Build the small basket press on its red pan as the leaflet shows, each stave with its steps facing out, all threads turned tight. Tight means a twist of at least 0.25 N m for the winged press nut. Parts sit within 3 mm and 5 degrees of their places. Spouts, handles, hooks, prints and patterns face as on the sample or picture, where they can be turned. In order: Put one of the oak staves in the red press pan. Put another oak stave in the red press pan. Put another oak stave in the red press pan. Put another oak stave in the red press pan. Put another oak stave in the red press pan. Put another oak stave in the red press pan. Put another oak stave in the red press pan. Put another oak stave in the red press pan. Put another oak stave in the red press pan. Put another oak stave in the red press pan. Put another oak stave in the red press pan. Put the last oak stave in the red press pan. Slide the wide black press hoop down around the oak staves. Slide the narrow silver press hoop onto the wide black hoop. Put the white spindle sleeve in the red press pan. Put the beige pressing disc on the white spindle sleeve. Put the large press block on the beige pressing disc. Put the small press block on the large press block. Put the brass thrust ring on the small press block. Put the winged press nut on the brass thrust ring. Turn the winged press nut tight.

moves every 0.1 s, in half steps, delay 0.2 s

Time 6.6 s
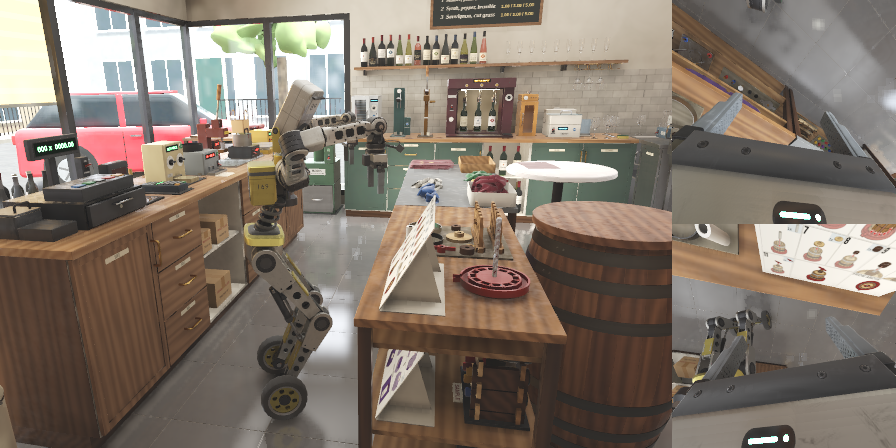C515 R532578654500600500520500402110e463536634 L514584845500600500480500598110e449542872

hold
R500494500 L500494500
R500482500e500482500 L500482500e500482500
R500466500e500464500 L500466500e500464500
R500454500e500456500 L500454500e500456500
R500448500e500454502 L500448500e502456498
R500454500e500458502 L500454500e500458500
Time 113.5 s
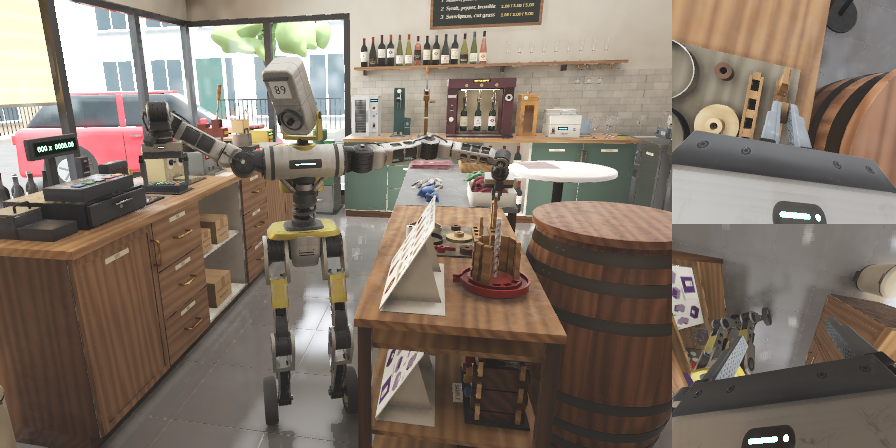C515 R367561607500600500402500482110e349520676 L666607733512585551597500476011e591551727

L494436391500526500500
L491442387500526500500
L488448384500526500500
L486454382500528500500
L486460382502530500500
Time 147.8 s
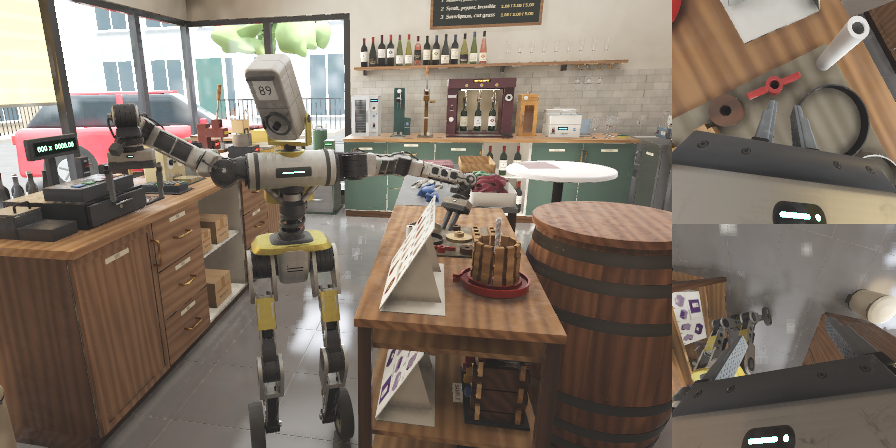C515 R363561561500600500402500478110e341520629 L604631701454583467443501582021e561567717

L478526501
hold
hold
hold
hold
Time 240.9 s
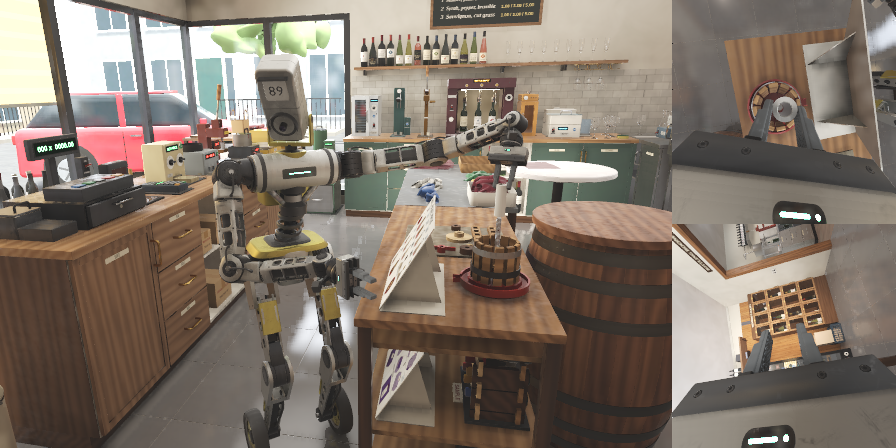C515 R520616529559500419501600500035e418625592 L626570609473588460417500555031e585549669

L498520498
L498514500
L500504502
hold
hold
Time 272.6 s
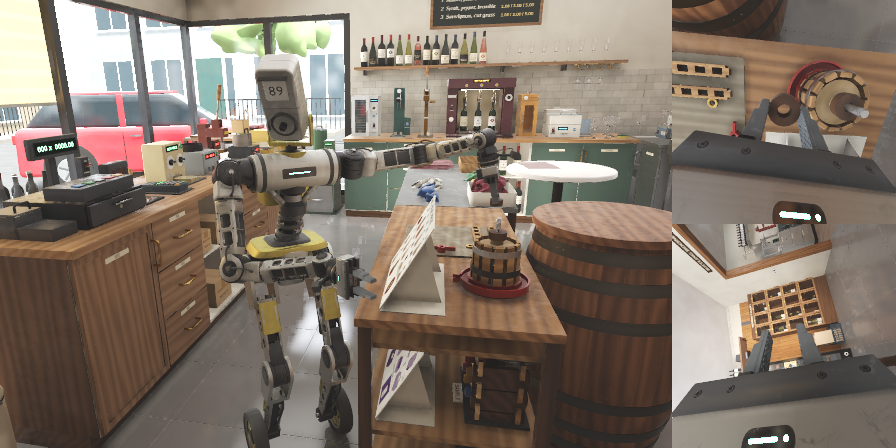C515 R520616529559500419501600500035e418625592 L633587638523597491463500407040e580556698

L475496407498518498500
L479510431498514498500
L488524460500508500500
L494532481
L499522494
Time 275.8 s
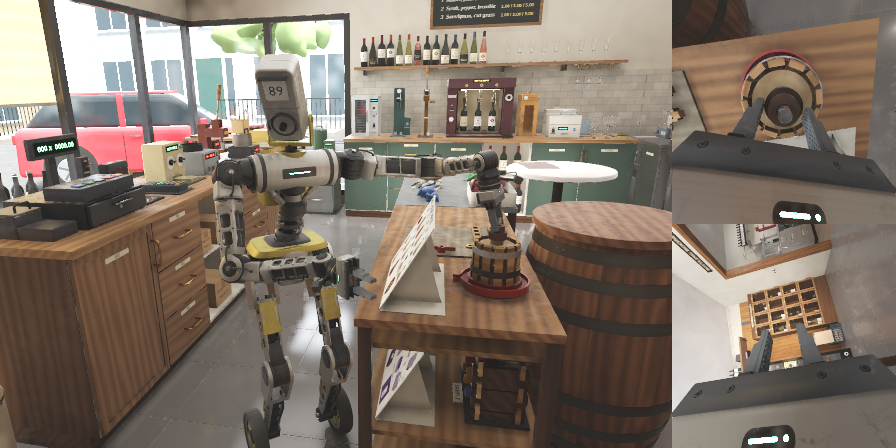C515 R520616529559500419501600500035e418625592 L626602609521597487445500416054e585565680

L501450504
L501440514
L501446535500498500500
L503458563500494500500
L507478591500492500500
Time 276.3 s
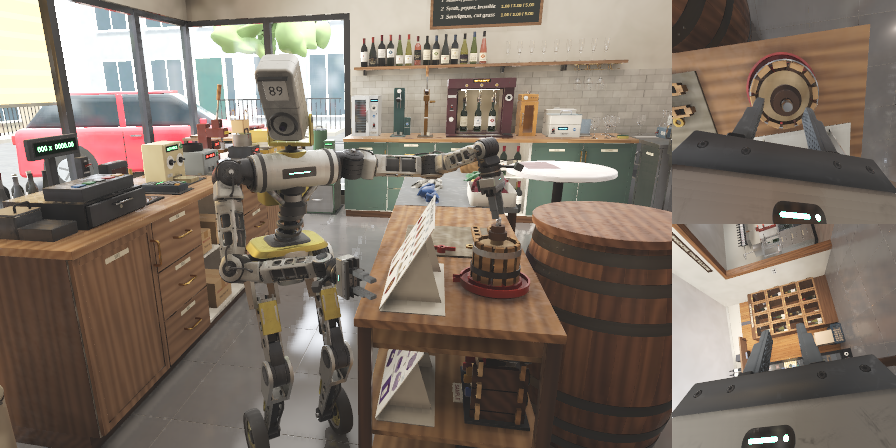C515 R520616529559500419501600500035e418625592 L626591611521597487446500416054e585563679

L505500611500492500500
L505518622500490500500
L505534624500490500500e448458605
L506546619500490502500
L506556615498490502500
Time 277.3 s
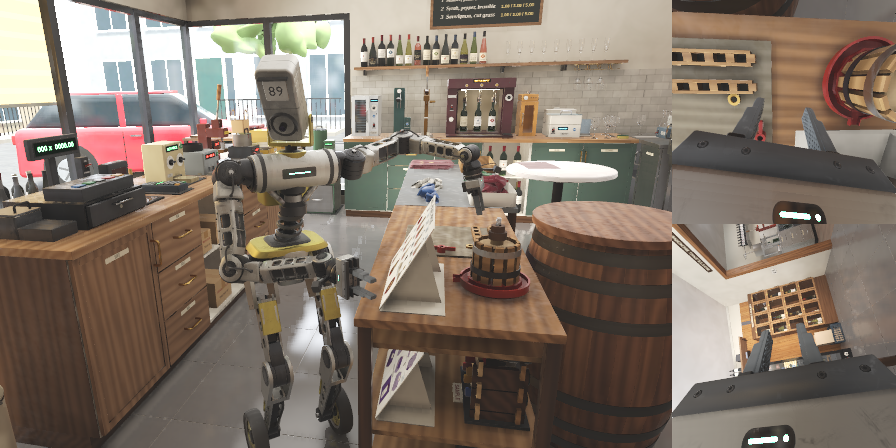C515 R520616529559500419501600500035e418625592 L630607670523597490460500408054e564546721

L505588593502492500500e486506513
L503588583502494500500e495514507
L502586571500494500500e502518502
L502574551e509520496
L501556526500498500500e511518494
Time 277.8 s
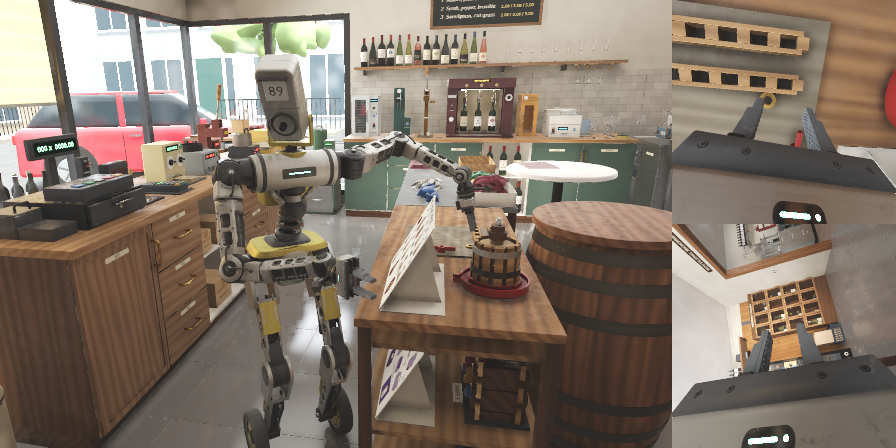C515 R520616529559500419501600500035e418625592 L632630695523597492467500406054e559548727

L500534508e509510494
Le504502497
L500502500
hold
hold
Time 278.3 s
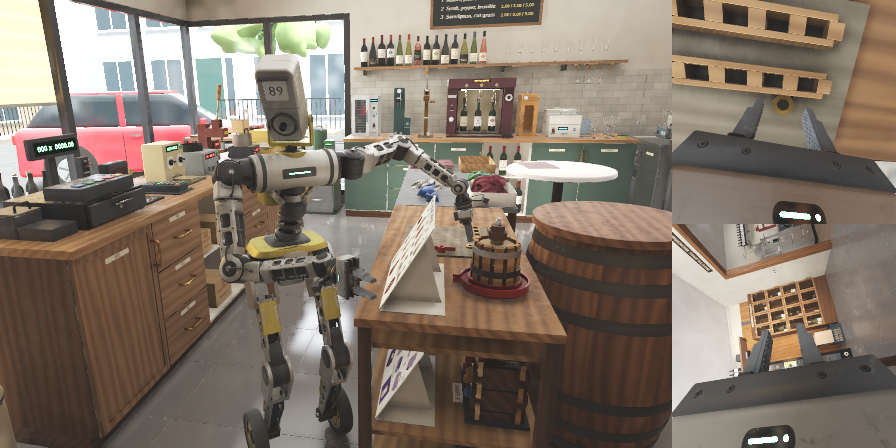C515 R520616529559500419501600500035e418625592 L632641700524597492468500405054e561551726

hold
L500516500
L500532500
L500536498
L500530500502498500500
L500516500
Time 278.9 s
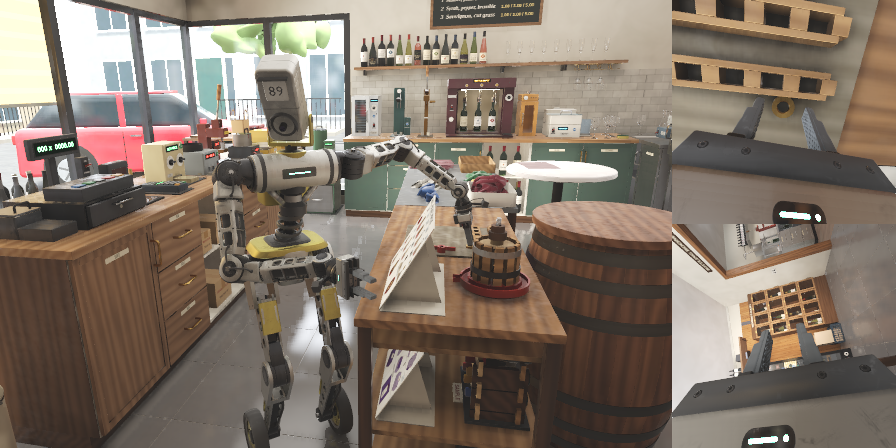C515 R520616529559500419501600500035e418625592 L632645700524597492468500405054e562552725

hold
hold
L500500500500500500460
L500500500500500500460
L500500500500500500460
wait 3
L500500500500500500461
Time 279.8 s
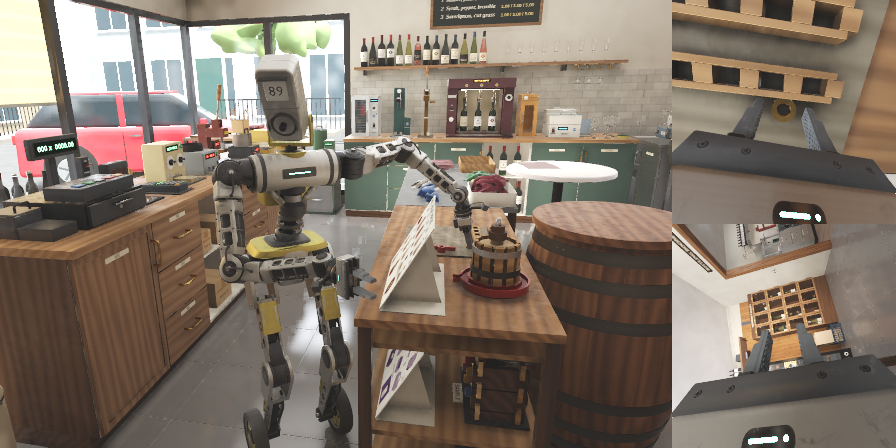C515 R520616529559500419501600500035e418625592 L632649700524597493469501405054e564553723

hold
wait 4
L500482500
L500464498e484492513
L498450490500502500500e479488517
L499442478500504500500e484484511
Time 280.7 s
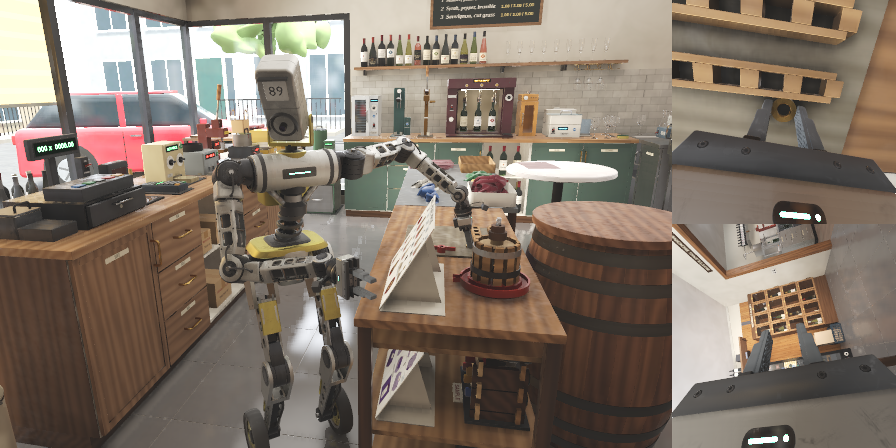C515 R520616529559500419501600500035e418625592 L632647700524597493469501405033e563552723

L499428455500508502500e489482506
L496416433500512502500
L495412419500514500500
L496414411500514500500
L497416405498516500500
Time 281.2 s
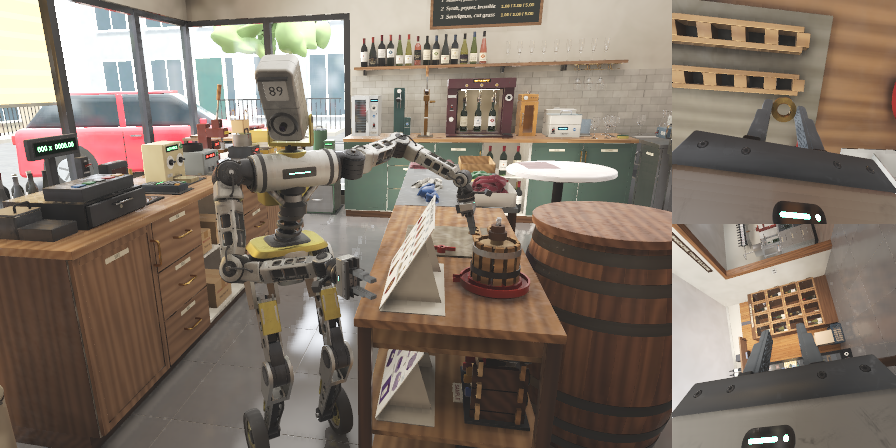C515 R520616529559500419501600500035e418625592 L631629690523597492463501407033e560548726

L496420403498516500500e526510478
L496424401500516500500
L497428396500516500500
L496434393500518500500
L496440391500518500500
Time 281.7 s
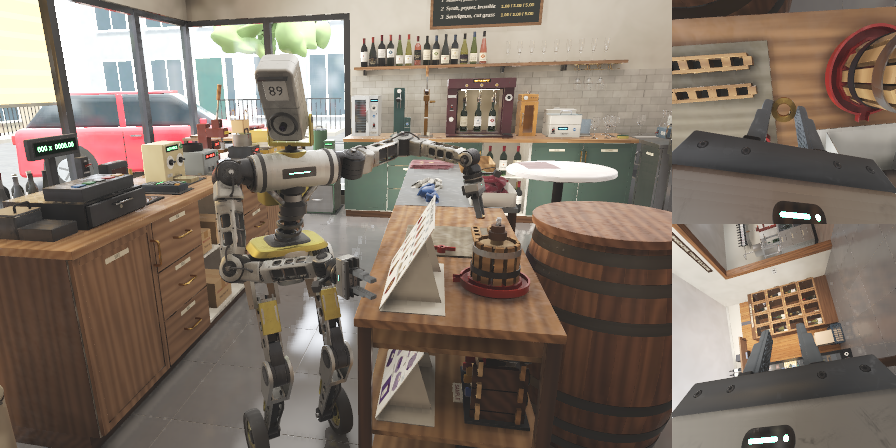C515 R520616529559500419501600500035e418625592 L630606665522597488450501413033e565548721

L495446387500518500500
L496452384500520500500
L496460382500520500500
L494470385500518498500
L495484397500516498500
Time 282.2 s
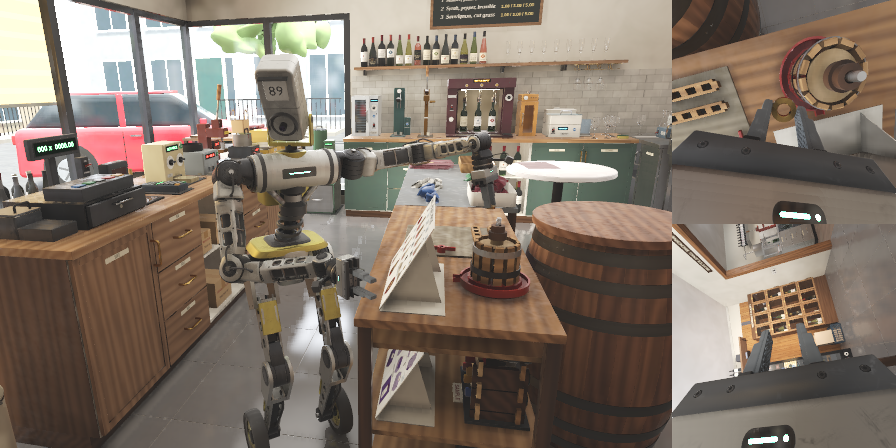C515 R520616529559500419501600500035e418625592 L628590634519597485436501423033e579555701

L495500417500514498500
L497516447498510500500
L499524476
L500518492
hold
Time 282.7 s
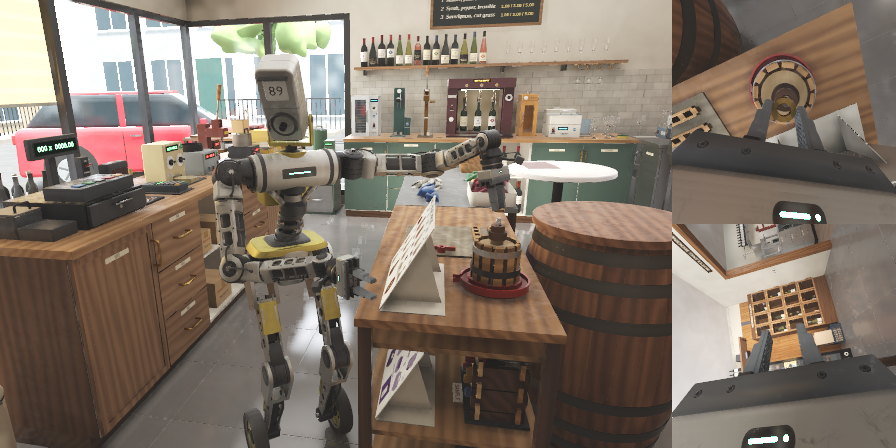C515 R520616529559500419501600500035e418625592 L626587610517597482426501433033e585562678

hold
hold
hold
L500506500
L500512500
L500516500
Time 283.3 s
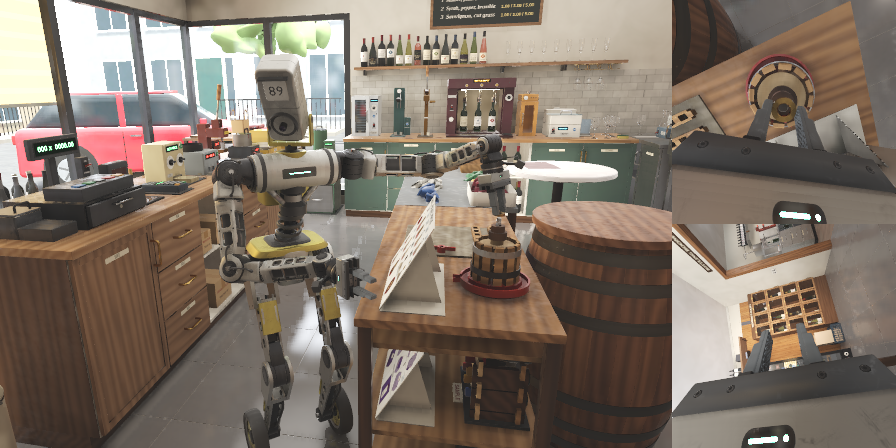C515 R520616529559500419501600500035e418625592 L626590609517597482425500433033e585562678

L500516500
L500516500
L500514500
L498508500
hold
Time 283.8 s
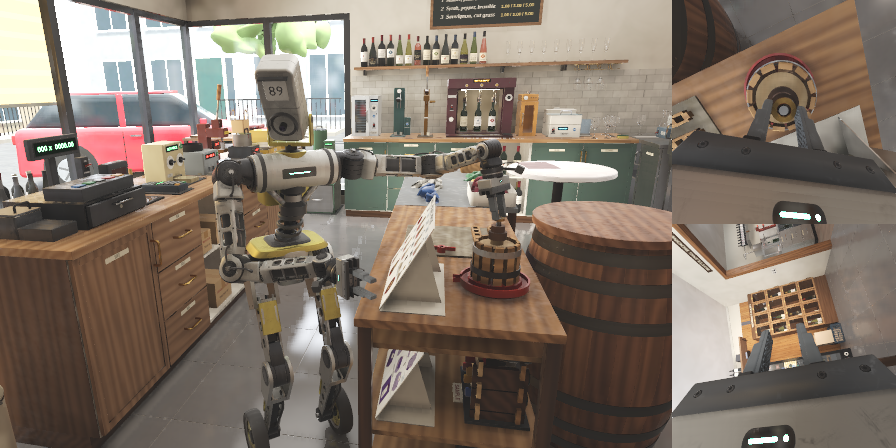C515 R520616529559500419501600500035e418625592 L626594609517597482425500433033e585563679

hold
hold
L502512500
L502522500
L500518500
hold
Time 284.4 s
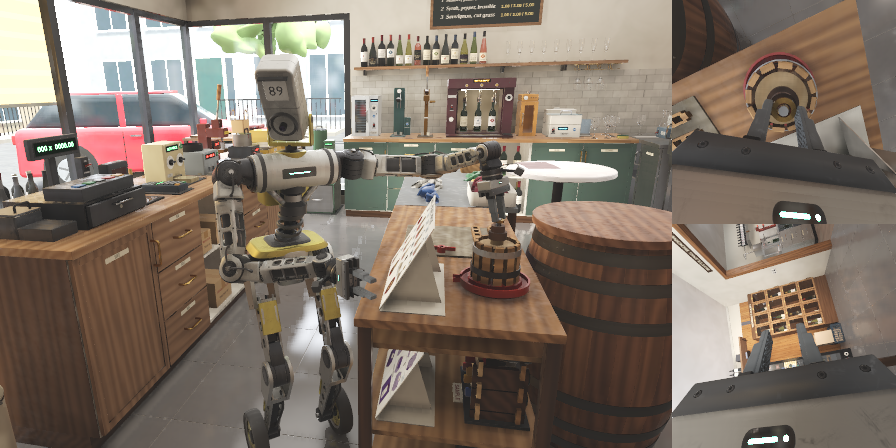C515 R520616529559500419501600500035e418625592 L626596608517597482425500433033e585563680

hold
hold
L500502500500500500513
hold
hold
hold
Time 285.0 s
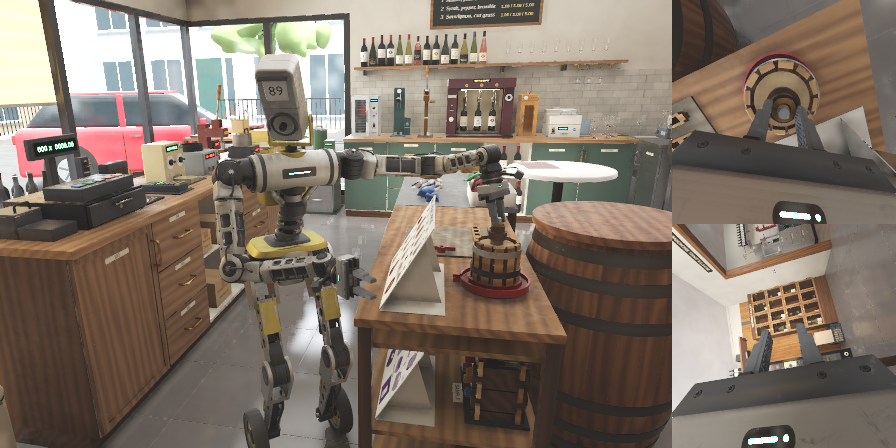C515 R520616529559500419501600500035e418625592 L626598609517597482425500433044e585564681

L500488500e500490502
L500466500
L502454508
L503458522502498502500
L506468548503492504500
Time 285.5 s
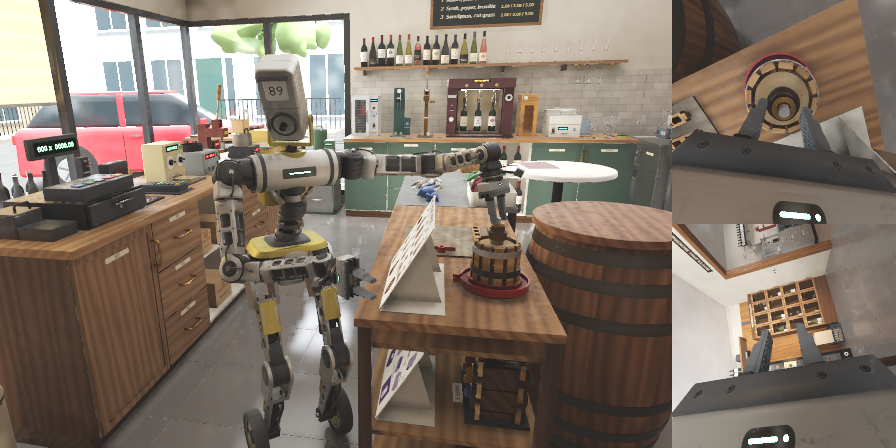C515 R520616529559500419501600500035e418625592 L626595609517597482425501433046e585562680

L506484580505486505500
L500502606505480505503
L493518622506478507500
L483532626506476509500
L474544622506476509500
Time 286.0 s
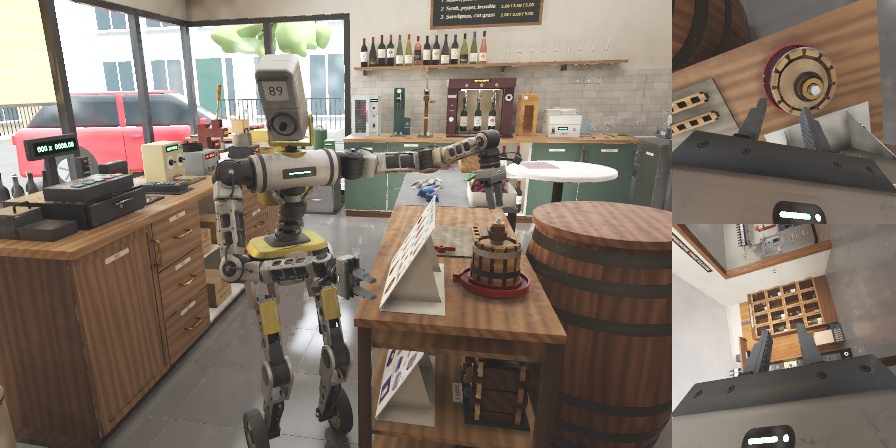C515 R520616529559500419501600500035e418625592 L627588625516598486433501426049e583559691

L467554617506478511500e443464588
L460562611506478511500e440468576
L456568603504478509500e440472566
L451574598504480509500e442474555
L445582591504482509500e446480546
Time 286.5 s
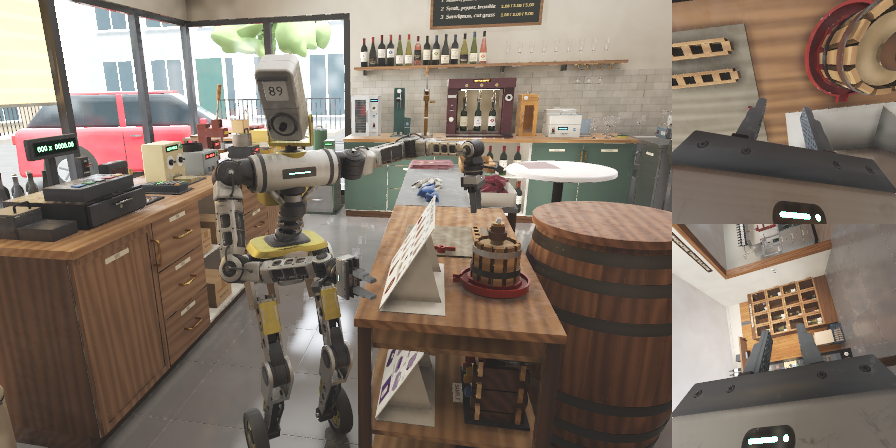C515 R520616529559500419501600500035e418625592 L620601658509599495450500413049e569549717

L442586584504482507500e450482537
L444586573504484507500e459488529
L447584560503486505500e473496518
L460574541501490504500
L478556523501494504500
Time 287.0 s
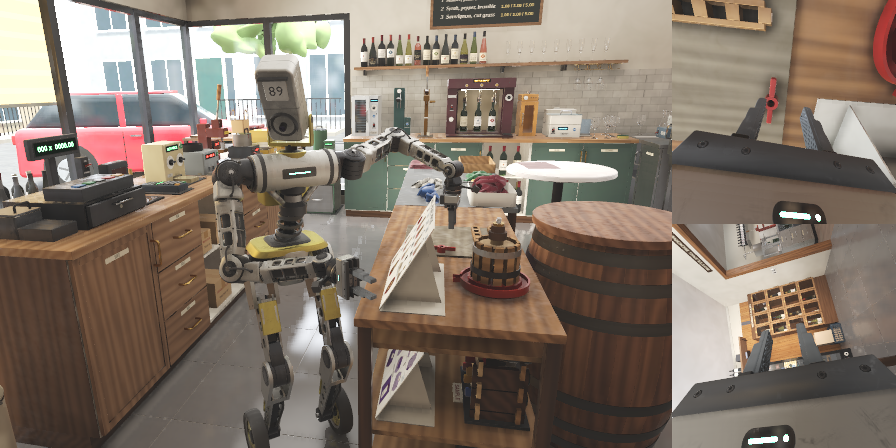C515 R520616529559500419501600500035e418625592 L606624683502600499466500406049e555543729

L492534510
L498516502
hold
hold
hold
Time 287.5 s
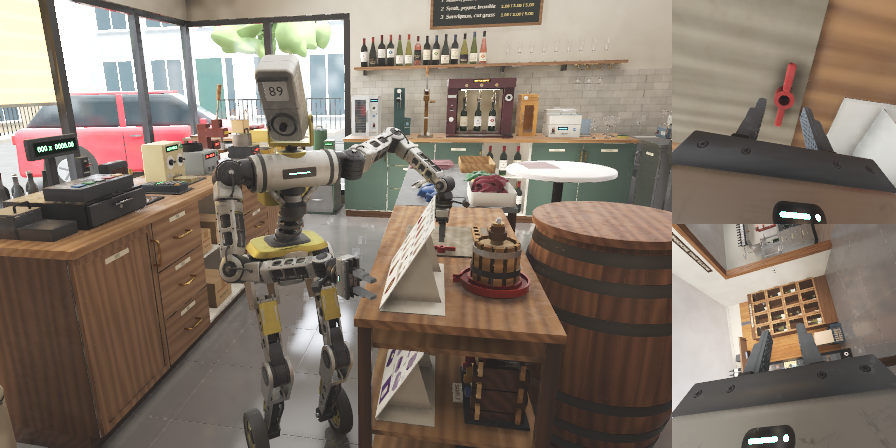C515 R520616529559500419501600500035e418625592 L600637689500600500471500404049e554544729

hold
L502512498
L502528500
L500536500
L500536500500498498500
L500530500
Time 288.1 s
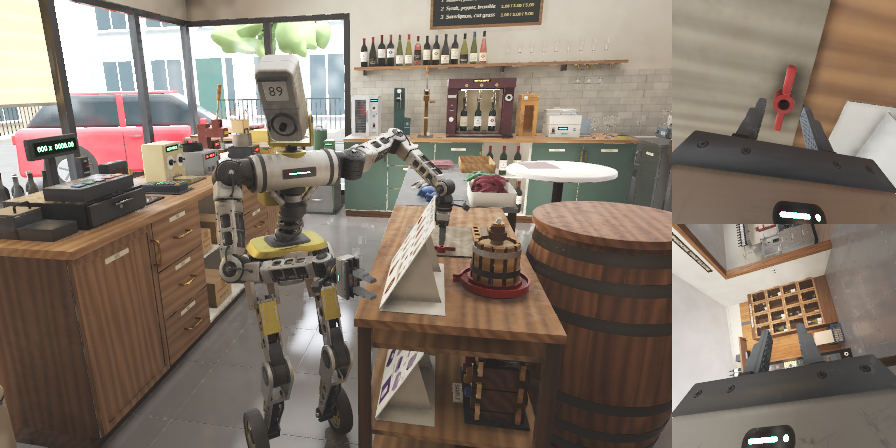C515 R520616529559500419501600500035e418625592 L600641689500600500471500404049e556545728

L500524500500500500500
L500514500
hold
hold
L500498500500500500460
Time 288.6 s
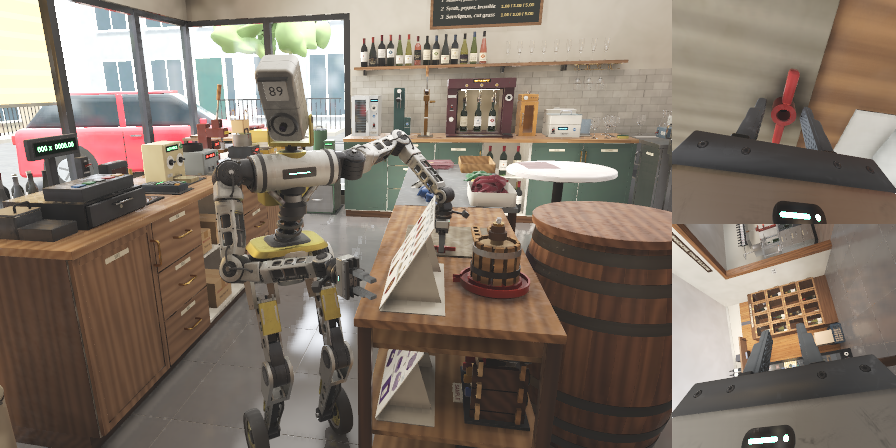C515 R520616529559500419501600500035e418625592 L600647689500600500472500404049e559546726

L500498500500500500460
L500500500500500500460
L500500500500500500490
L500500500500500500490
L500500500500500500490
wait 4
L500478500e486500511
L502454498
L512426489500506500500
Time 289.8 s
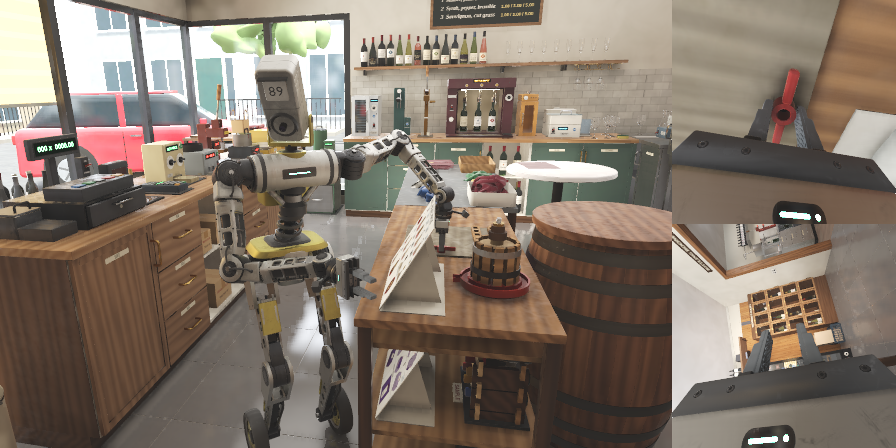C515 R520616529559500419501600500035e418625592 L600647689500600500472500404031e559546726

L522406479500512500500
L535398462500518500500e502494498
L543396450500524500500e518506488
L547400441500530500500
L546404435500532500500
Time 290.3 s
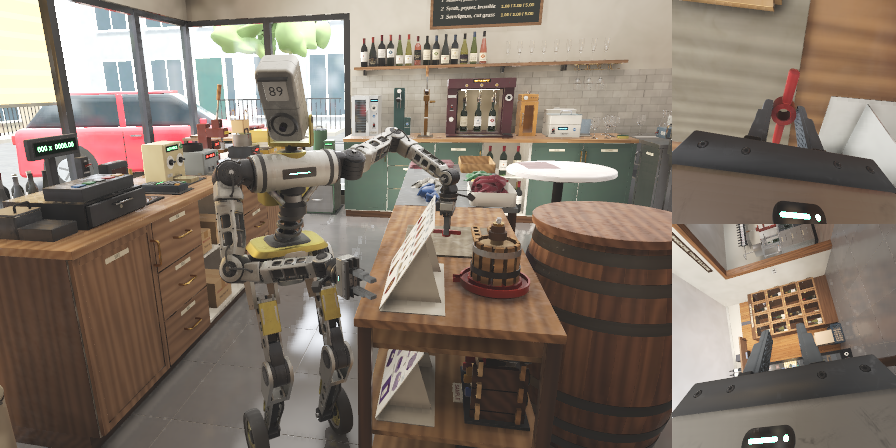C515 R520616529559500419501600500035e418625592 L605627684500600500464500407031e555544729

L545408429500532500500
L543414424500534500500
L542420418500536500500
L539424414500538500500
L535432411500538498500
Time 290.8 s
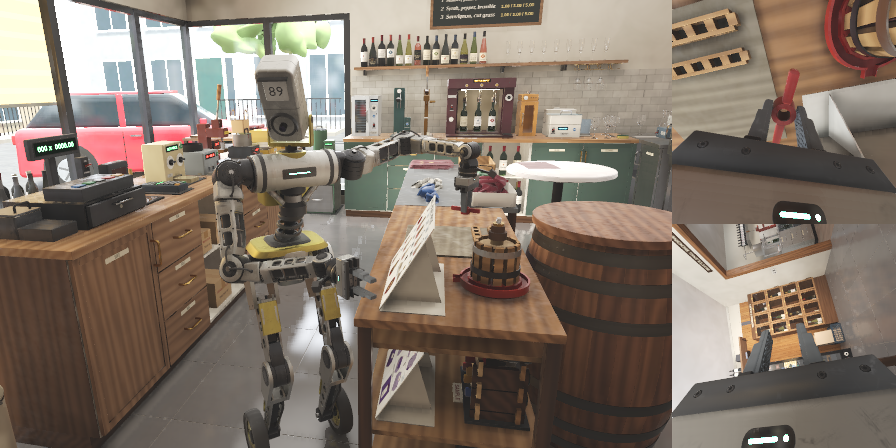C515 R520616529559500419501600500035e418625592 L617601666500600500438500422031e567547718

L529442414500536498500
L518458431500528500500
Re500498500 L512474449500520500500e522508440
Re502498500 L510480451500520500500e515484452
L510474432498528498500e514476438
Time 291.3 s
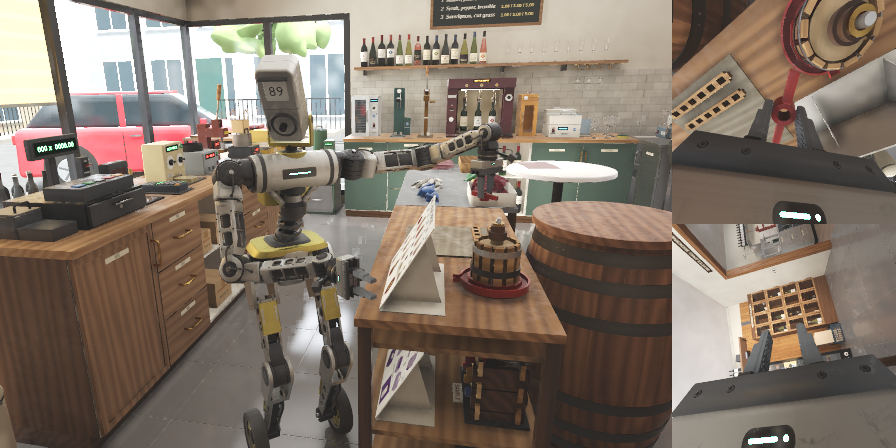C515 R520616529559500419501600500035e418626592 L625584643500600500415500447031e582558693

L510476410498536498500e514478419
L505486397500540498500e511480408
L501502398500538498500e506486411
L497522415500532500500
L496538442500522500500
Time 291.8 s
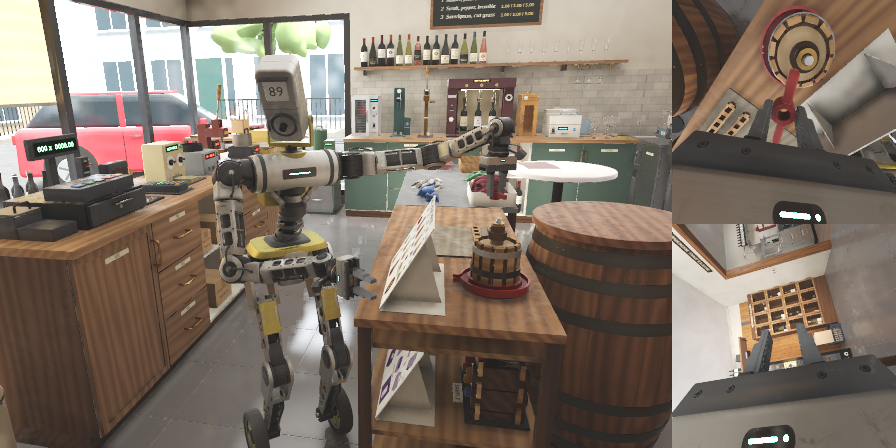C515 R520616529559500419501600500035e418626592 L627579622500600500404500473031e585553674

L496542470500512500500
L498536488
L500520498
hold
L498498500
